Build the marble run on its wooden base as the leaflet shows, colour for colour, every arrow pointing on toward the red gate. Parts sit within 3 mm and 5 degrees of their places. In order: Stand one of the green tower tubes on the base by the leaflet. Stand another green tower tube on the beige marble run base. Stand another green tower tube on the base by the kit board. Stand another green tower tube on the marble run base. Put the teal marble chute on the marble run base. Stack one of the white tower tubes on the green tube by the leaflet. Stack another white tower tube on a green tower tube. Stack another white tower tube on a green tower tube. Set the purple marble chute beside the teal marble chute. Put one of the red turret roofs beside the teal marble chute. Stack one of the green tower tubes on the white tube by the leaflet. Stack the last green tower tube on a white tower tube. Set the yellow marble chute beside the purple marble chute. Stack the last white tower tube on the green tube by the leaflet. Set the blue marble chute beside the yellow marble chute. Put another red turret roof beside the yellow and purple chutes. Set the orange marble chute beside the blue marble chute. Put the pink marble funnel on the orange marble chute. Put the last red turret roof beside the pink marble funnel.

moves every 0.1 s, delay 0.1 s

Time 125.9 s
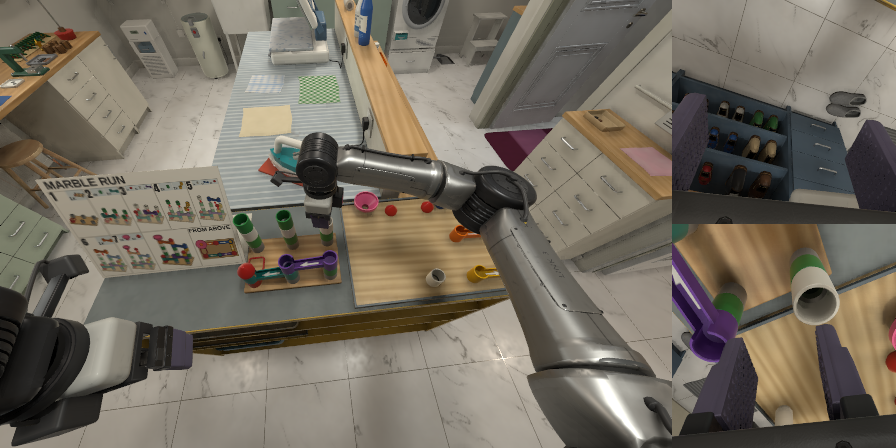C558 R499617324500600501511499599042e579582311 L442581246500600500595500531095e369549213 E482557

R555512491499497500500
R555512491500497499500
R554511492500497499500
R555511492499497500500
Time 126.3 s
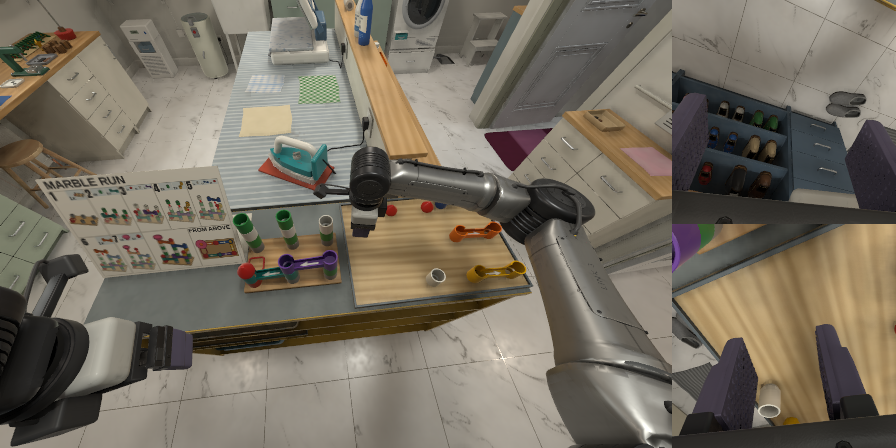C558 R523621321500600501507499600042e602584305 L442581246500600500595500531095e369549213 E482557

R555511492499496500500
R554511491500496500500
R554511492500497500500
R554511492500497499500
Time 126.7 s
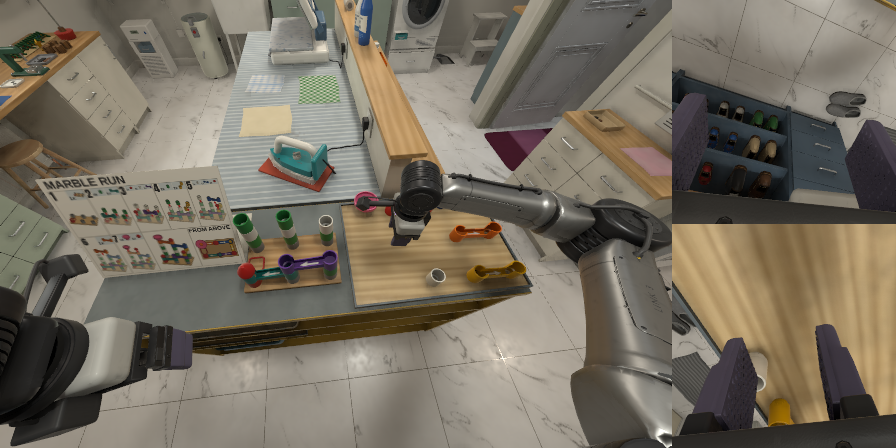C558 R547626318499600500501500600042e625584292 L442581246500600500595500531095e369549213 E482557

R554511492500497499500
R554511491499497500500
R554510491499497500500
R554510492500497500500
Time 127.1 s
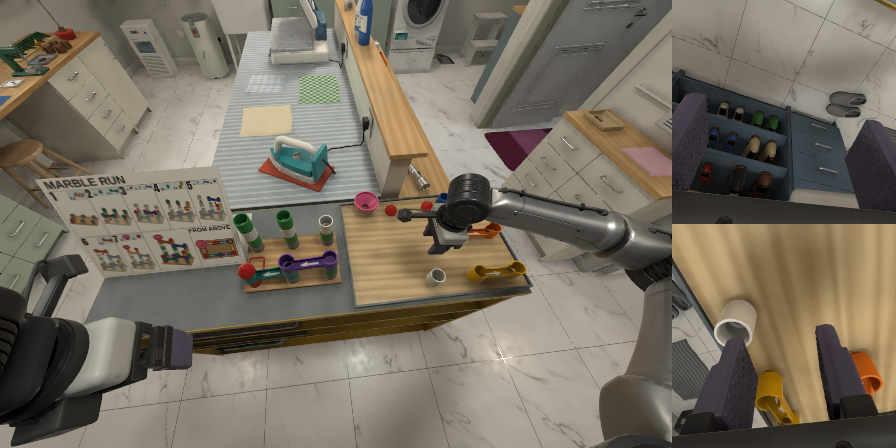C558 R571631314500600500496500600042e642579275 L442581246500600500595500531095e369549213 E482557

R554510492500497500500
R554510492500497500500
R554510492500497500500
R554511492500497499500
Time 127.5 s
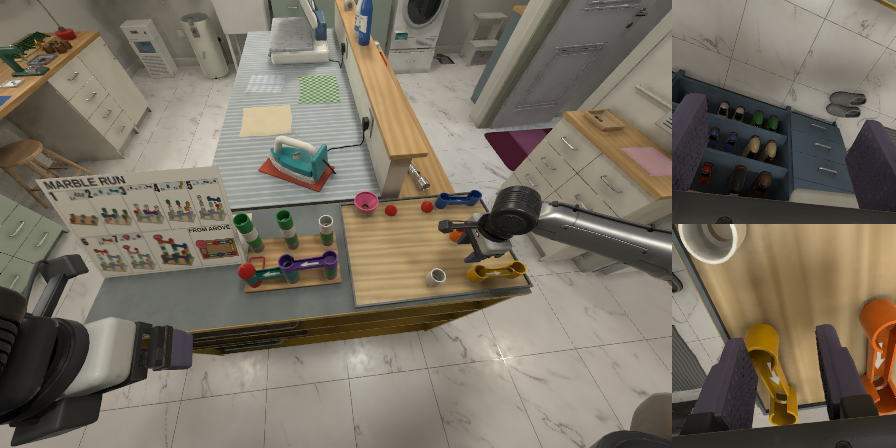C558 R594635311499600500492500600042e653571257 L442581246500600500595500531095e369549213 E482557

R554511492500498499500
R553510492500498500500
R549509492500498500500
R543508493e505491479
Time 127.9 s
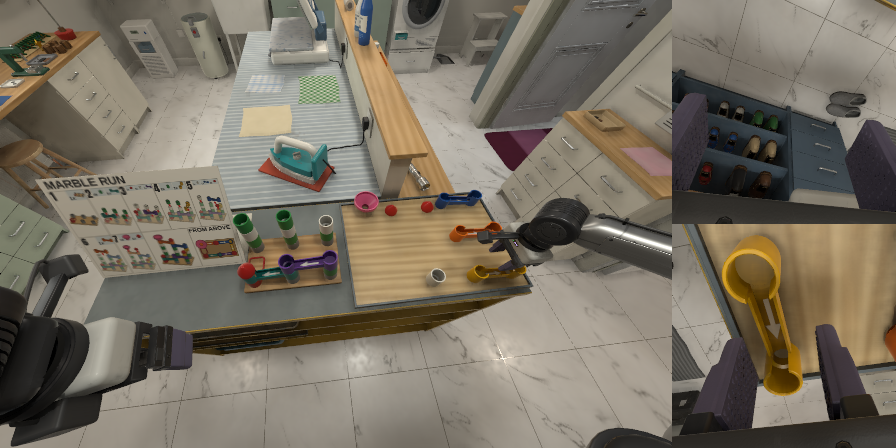C558 R617640307500600500488500599042e658563243 L442581246500600500595500531095e369549213 E482557

R531506495
R519503498
R508502499
hold
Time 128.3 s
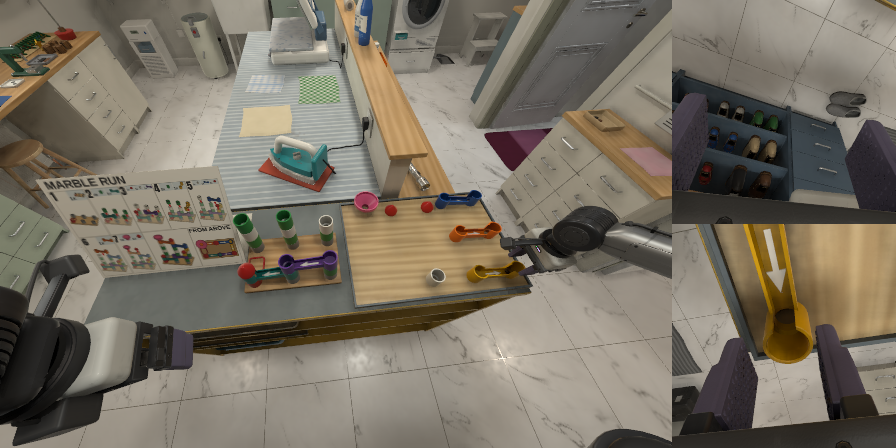C558 R627642306500600500488500599042e659562239 L442582246500600500595500531095e369549213 E482557

R500500500
R500500500
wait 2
R493503499
R486506499
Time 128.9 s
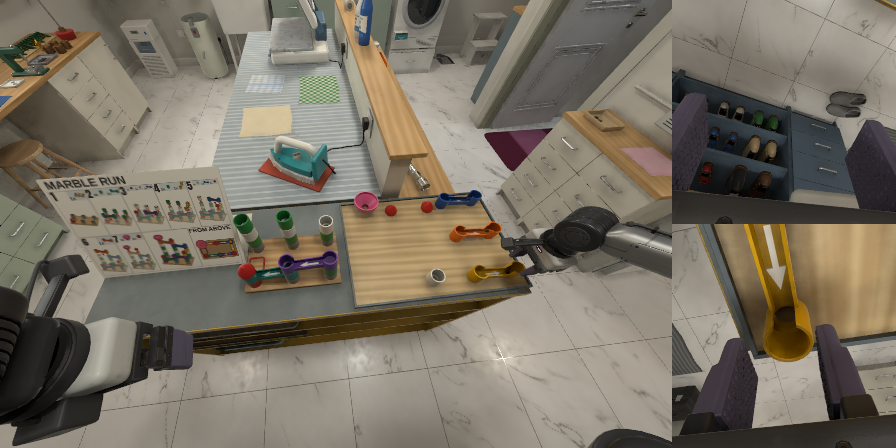C558 R626642306500600500488500599042e659562239 L442582246500600500595500531095e369549213 E482557

R480509498
R478512498
R483516499
R489520499
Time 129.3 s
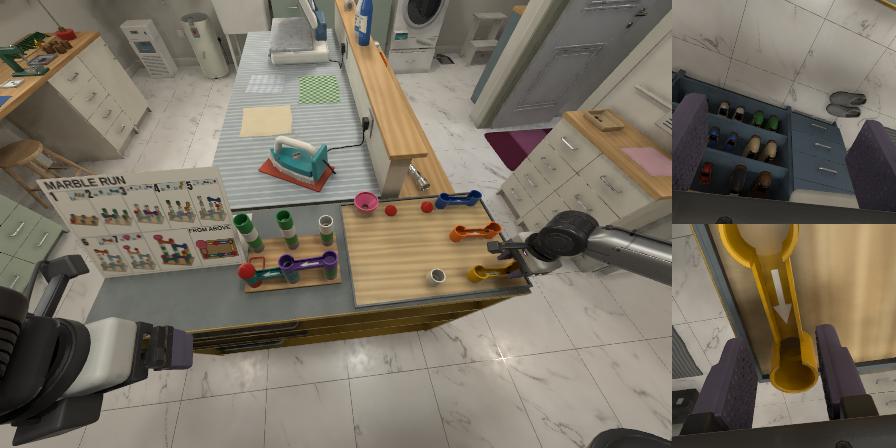C558 R618647305500600500488500599042e658565244 L442582246500600500595500531095e369549213 E482557

R495524499
R499525500500500500474
R500519500
R500512500
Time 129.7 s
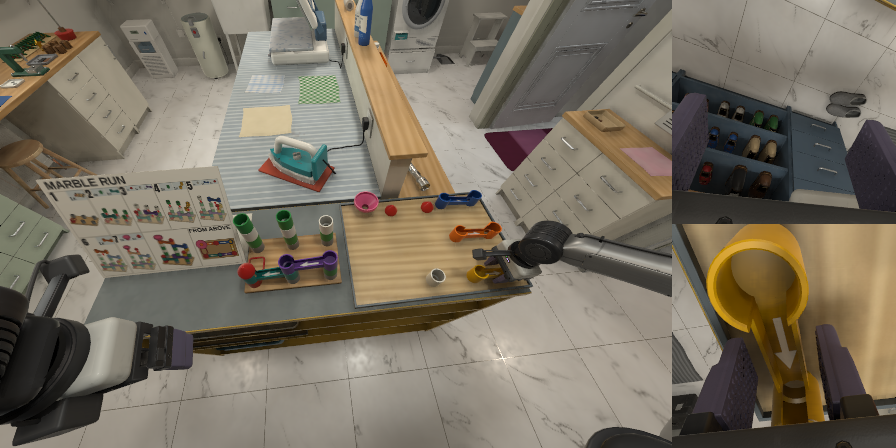C558 R616657305500600500488500599042e656568248 L442582246500600500595500531095e369549213 E482557

R500506500
hold
hold
R501500500500500500490
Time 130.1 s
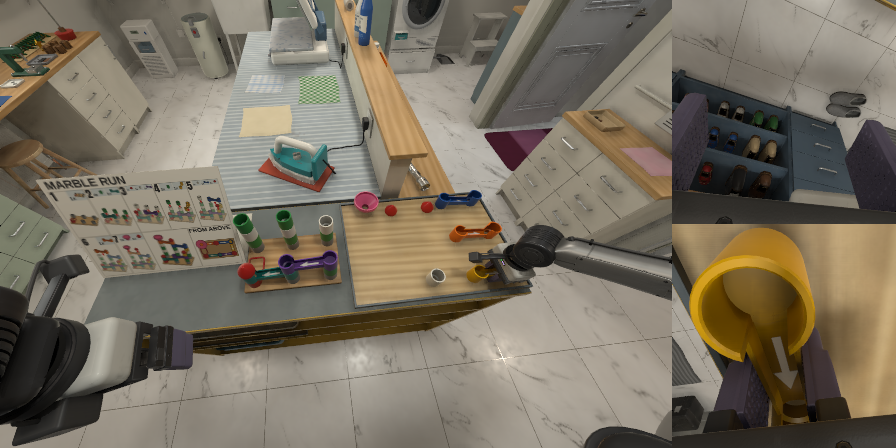C558 R616659305500600500488500599023e656569249 L442582246500600500595500531095e369549213 E482557

R501500500500500500490
hold
hold
R498492500
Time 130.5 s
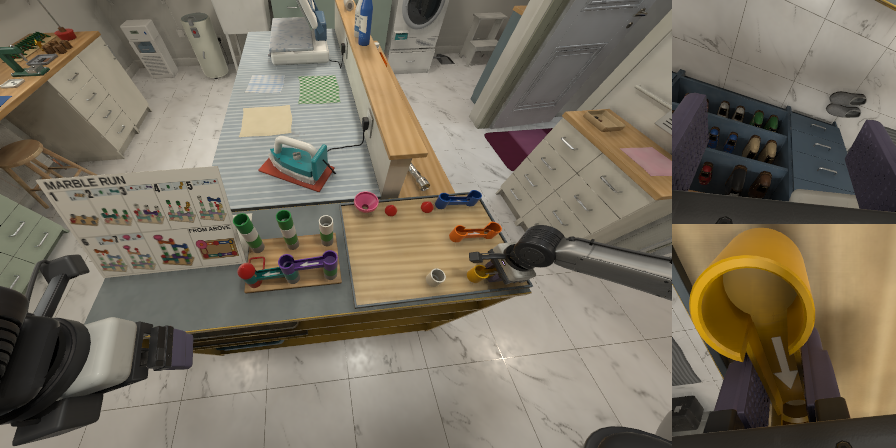C558 R616659305500600500488500599023e656568249 L442582246500600500595500531095e369549213 E482557

R495483500
R485475501500503500500
R472472502500507500500
R458475503500513500500
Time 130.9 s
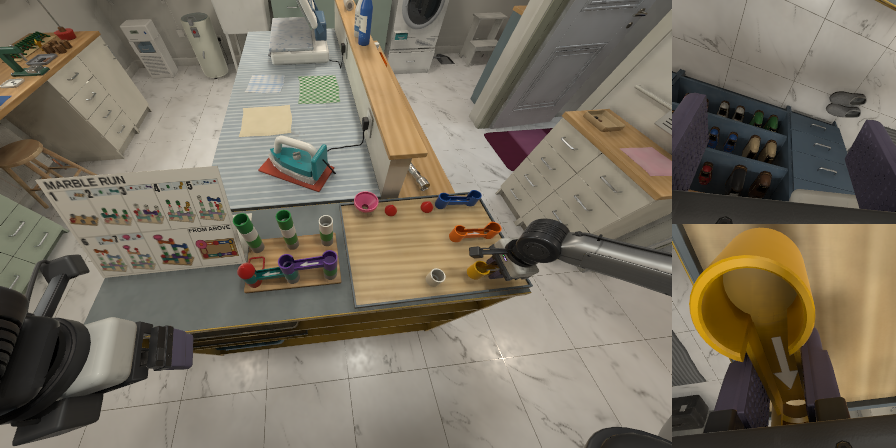C558 R610649305500600500493500600023e656567248 L443582246500600500595500532095e369549213 E482557

R448481503500519500500
R443484503500524500500
R442486503500526501500
R442486503500528501500
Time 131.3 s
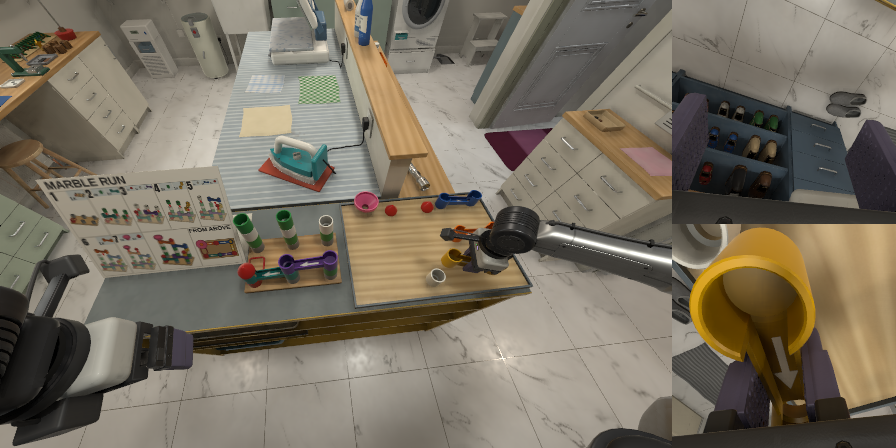C558 R586642306500600500527500596023e651575261 L442582246500600500595500531095e369549213 E482557

R442486504500529500500
R442487504500530500500e468517545
R443487503500530500500e464515544
R443486503500530500500
